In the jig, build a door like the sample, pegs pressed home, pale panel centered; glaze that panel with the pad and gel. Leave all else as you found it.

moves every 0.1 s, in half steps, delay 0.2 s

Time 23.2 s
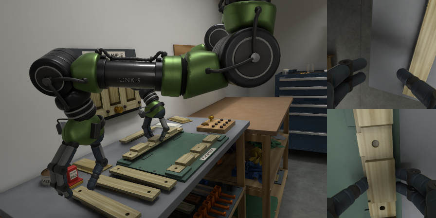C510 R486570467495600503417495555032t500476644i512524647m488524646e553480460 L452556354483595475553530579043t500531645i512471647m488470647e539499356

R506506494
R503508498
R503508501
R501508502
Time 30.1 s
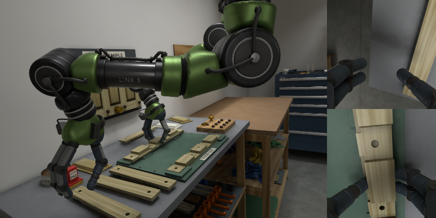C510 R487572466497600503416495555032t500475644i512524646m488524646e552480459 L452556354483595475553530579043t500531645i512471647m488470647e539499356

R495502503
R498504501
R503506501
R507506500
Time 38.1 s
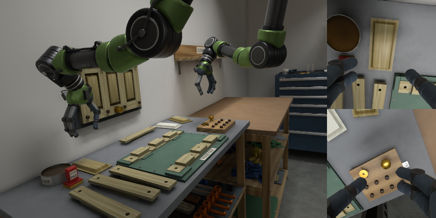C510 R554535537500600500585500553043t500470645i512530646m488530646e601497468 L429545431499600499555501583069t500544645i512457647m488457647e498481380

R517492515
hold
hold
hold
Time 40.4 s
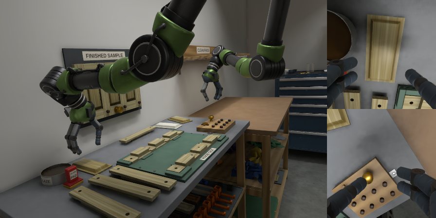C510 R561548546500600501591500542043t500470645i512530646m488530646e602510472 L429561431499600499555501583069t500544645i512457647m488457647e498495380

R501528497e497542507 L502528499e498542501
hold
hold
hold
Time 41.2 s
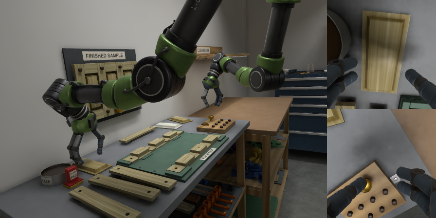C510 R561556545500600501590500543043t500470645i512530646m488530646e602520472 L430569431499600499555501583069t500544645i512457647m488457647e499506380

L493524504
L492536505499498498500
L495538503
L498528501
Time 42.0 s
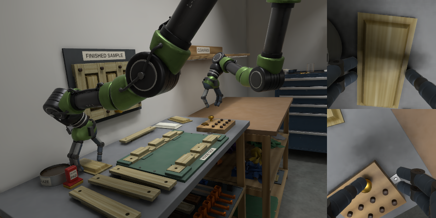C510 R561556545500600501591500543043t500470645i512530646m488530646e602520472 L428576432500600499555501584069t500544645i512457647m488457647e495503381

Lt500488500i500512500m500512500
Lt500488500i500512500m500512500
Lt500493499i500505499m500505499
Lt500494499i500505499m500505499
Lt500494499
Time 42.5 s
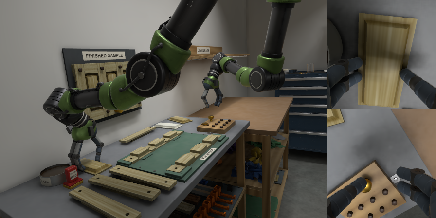C510 R561556545500600501591500543043t500470645i512530646m488530646e602520472 L428576432500600499555501584054t500535645i512464647m488464647e495503381

Lt500493499i500506499m500506499
Lt500492499i500507499m500507499
hold
Lt500490498i500508499m500508499
hold
Lt500488498i500510499m500510499
hold
Lt500487497i500511498m500511498
hold
Lt500485497i500513498m500513498
L502500496
L502490496t500483496i500514497m500514497
L503476498
L504444499t500481496i500515497m500516497
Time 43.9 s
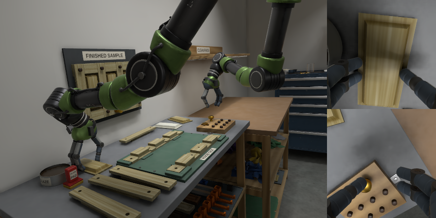C510 R561556545500600501591500543043t500470645i512530646m488530646e602520472 L428576432499600499555501584054t500535645i512464647m488464647e495503381

L514416500
L547402498t500479495i500517497m500517497
L582408497
L619438496t500478494i500518496m500518496
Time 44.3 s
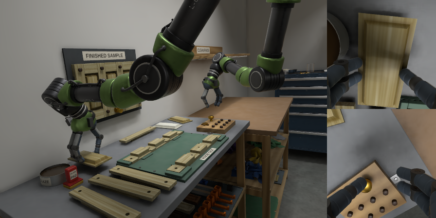C510 R561556545500600501591500543043t500470645i512530646m488530646e602520472 L430564432499600499554501584054t500535645i512464647m488464647e499506380

L641468496
L655490496500500500500t500476493i500520495m500520495
L657498495
L657500495t500475492i500521495m500521495
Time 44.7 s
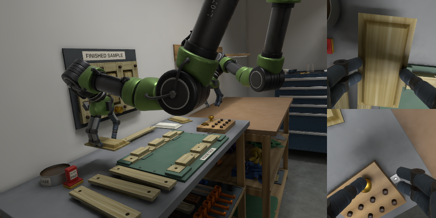C510 R561556545500600501591500543043t500470645i512530646m488530646e602520472 L449556431499600499555502584054t500535645i512464647m488464647e512514376

L654504494t500474492i500522495m500522495
L645520495
L629538496502500499500t500472491i500523494m500523494
L590556496
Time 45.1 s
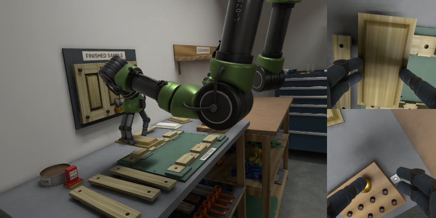C510 R561556545500600501591500543043t500470645i512530646m488530646e602520472 L476556431498600499554502584054t500535645i512464647m488464647e532521368

L550560496t500471491i500525494m500525494
L518544498t500470490
Lt500469489i500526493m500526493
hold
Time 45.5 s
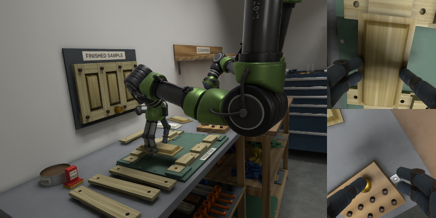C510 R562556545500600501591500543043t500470645i512530646m488530646e602520472 L491566431498600499554501584054t500535645i512464647m488464647e545523359

Lt500467488i500527492m500527492
L502498496
Lt500466487i500529492m500529492
hold
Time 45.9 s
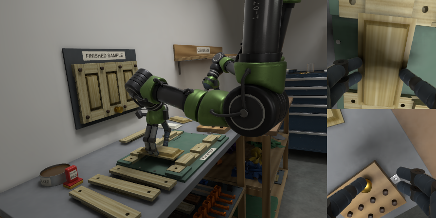C510 R561556546500600501591500543043t500470645i512530646m488530646e602520472 L491567431499600499555501584054t500535645i512464647m488464647e546523359

L501500497t500465486i500530491m500530491
L502506499
L502510499499500498500t500463486i500531491m500531491
L502512499
L502512499
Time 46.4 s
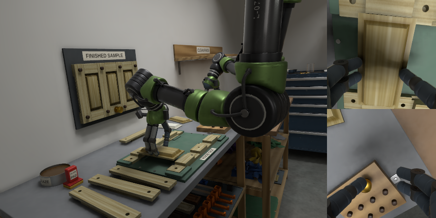C510 R561556545500600501591500543043t500470645i512530646m488530646e602520472 L492568431499600499554501584054t500535645i512464647m488464647e546523358

L502512499
L502514499
L501514497
L501514497
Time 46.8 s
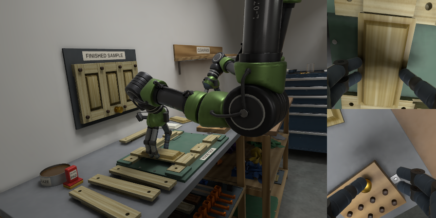C510 R561556546500600501591500543043t500470645i512530646m488530646e602520472 L492570431500600499555501584053t500534645i512464647m488464647e546523359

L501510497
L501506497
hold
hold
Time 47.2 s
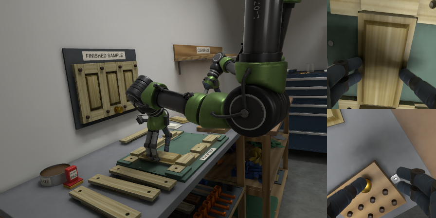C510 R561556545500600501591500543043t500470645i512530646m488530646e602520472 L492573431499600499555501584054t500534645i512464647m488464647e546523358

L501498497
hold
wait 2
R497498499t500498500i500501500m500501500
R479494509500496500500t500490500i500510500m500510500 Lt500468489i500527493m500527493
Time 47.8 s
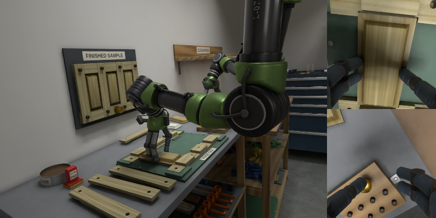C510 R561556546500600501591500543043t500470645i512530646m488530646e602520472 L492573431499600499555501584053t500534645i512464647m488464647e546523358

R453494524500492500500t500486500i500513500m500513500 Lt500483496i500514497m500514497
R419504541499486498500 Lt500501500i500500499m500501499
R393522556499482498500m500506500 L500500500t500507501i500496500m500496500
R374534564499480498500 Lt500508501i500495500
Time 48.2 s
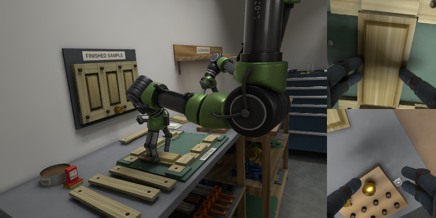C510 R555556549500600501589500546065t500458645i512541647m488541646e599518478 L492572431499600499555501584054t500535645i512464647m488464647e546523358

R368538568500478500500 L500498500i500496500
R371538566501478502500 L501482497
R378538561503480501500t500500501 L500466493t500501500
R402538548503484501500 L482448469500494500500t500499500
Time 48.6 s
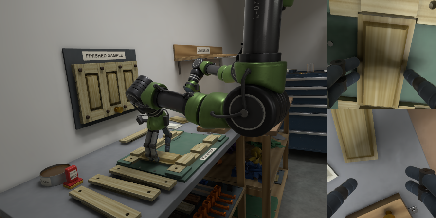C510 R532562561502600499582499557070t500456645i512543646m488542646e585508494 L492572431500600499555501584065t500542646i512460647m488460647e546523358

R429538534503488501500 L459442438500486500500
R463528517 L433450405500478500500
L417466385500474500500
L409480373500472500500
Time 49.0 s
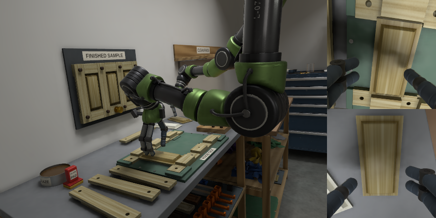C510 R518569568502600500577498563070t500456646i512543646m488542646e576497505 L487564425500600499550501586064t500542646i512460646m488460647e546523358

L407484370500470500500
L404486369500470500500
L404486369500468500500
L403486367498468501500
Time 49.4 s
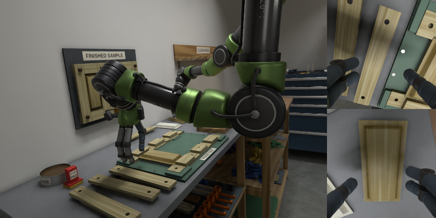C510 R518570569501600501577499564070t500456646i512543646m488542646e574494507 L470560401500600500533500594064t500541646i512460646m488460647e544523358

L403486367498470501500
L404486369498470501500
L408488374500470500500
L422488393498474501500
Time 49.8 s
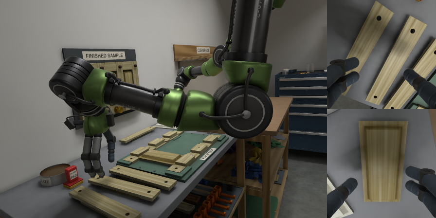C510 R517570569501600501577499564070t500456646i512543646m488542646e574494507 L453557378500600500515500599064t500541646i512460646m488460647e534522357

L441490417498480501500
L464494449
R502498499
hold
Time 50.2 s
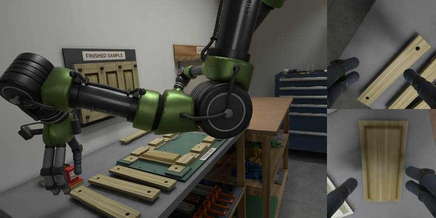C510 R517570568502600501577498564070t500456646i512543646m488542646e574494507 L442556363500600500502500600064t500541646i512460646m488460647e526521354

hold
hold
hold
R499512506500510500500
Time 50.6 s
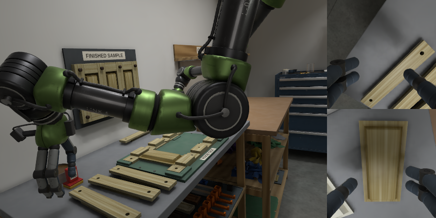C510 R517570569501600501577498564070t500456646i512543646m488542646e574494507 L441556362500600500501500600064t500541646i512460646m488460647e524520353

R497528514501518502500
R499536513501518502500
R500532507501512502500
R501518502
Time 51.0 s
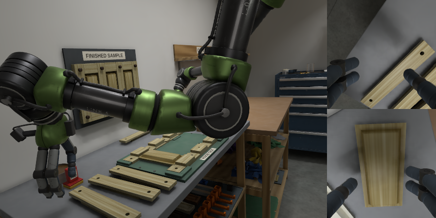C510 R517574570501600501582499558070t500456646i512543646m488542646e573492509 L441556362500600500501500600064t500541646i512460646m488460647e524520353

R502506499500502500500
hold
hold
hold
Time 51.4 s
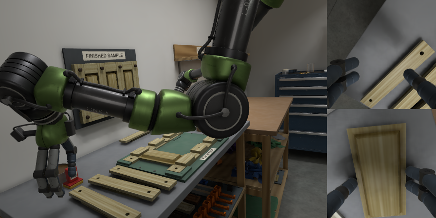C510 R517576571501600501583499556070t500456646i512543646m488542646e572490510 L441556362500600500501500600064t500541646i512460646m488460647e524520353

hold
hold
hold
R503496498
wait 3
Rt500508500i500491500m500491500
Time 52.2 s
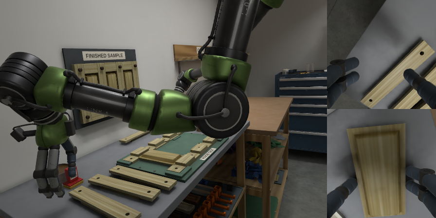C510 R517576571501600501583499556070t500456646i512543646m488542646e572490510 L441556362500600500501500600064t500541646i512460646m488460647e524520353

R502496496t500512500i500488500m500488500
Rt500512500i500488500m500488500
Rt500504499i500497500m500497500
Rt500507498i500495499m500495499
hold
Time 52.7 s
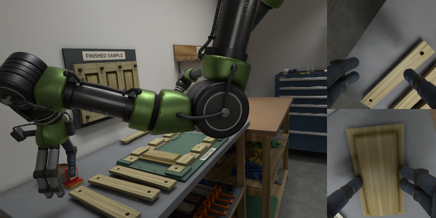C510 R517576571501600501583499556053t500464646i512534647m488534647e573491510 L441556362500600500501500600064t500541646i512460646m488460647e524520353

Rt500505499i500497499m500496499
Rt500505499i500499500
Rt500506499i500498500m500494499
Rt500507499m500493499
R502498499t500508499i500497500
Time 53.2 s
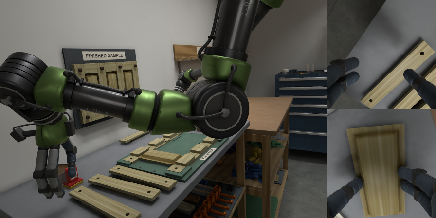C510 R517576571501600501583498556051t500465645i512531646m488536647e573491510 L441556362500600500501500600064t500541646i512460646m488460647e524520353

Rt500511498i500492499m500491499
Rt500512498i500491499m500491499
hold
Rt500507499i500496500m500496500
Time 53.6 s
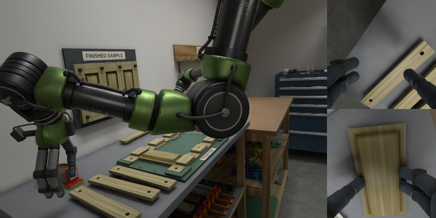C510 R517576571501600501583498556048t500466645i512532646m488532646e573491510 L441556362500600500501500600064t500541646i512460646m488460647e524520353

Rt500497500i500505500m500505500
Rt500491500i500511500m500511500
Rt500489500i500512500m500512500
Ri500510500m500508500
Rt500496500i500505500
Ri500501500
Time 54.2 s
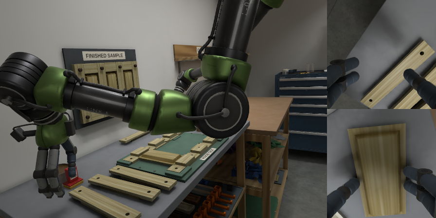C510 R517576571501600501583499556066t500458645i512541647m488541646e572490510 L441556362500600500501500600064t500541646i512460646m488460647e524520353

R502494496
R502484496i500499500
R502472496
R503464498
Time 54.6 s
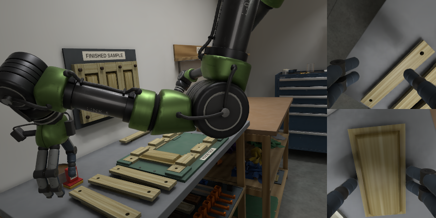C510 R517575571501600501583499556070t500456645i512544646m488543646e573491510 L441556362500600500501500600064t500541646i512460646m488460647e524520353

R503462498
R503474498
R502486496
hold
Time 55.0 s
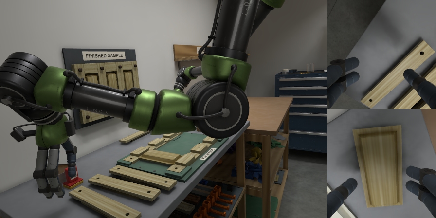C510 R517569571501600501583499556070t500456645i512543646m488543646e574494507 L441556362500600500501500600064t500541646i512460646m488460647e524520353

hold
hold
R502516499
R502532499
R502538499
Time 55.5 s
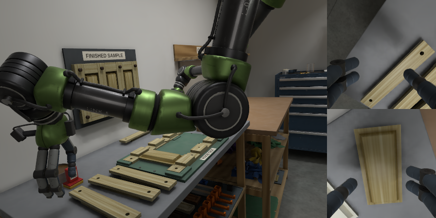C510 R517570571501600501583499556070t500456645i512543646m488543646e574494507 L441556362500600500501500600064t500541646i512460646m488460647e524520353

R502532499
R502518499
R502508499
hold
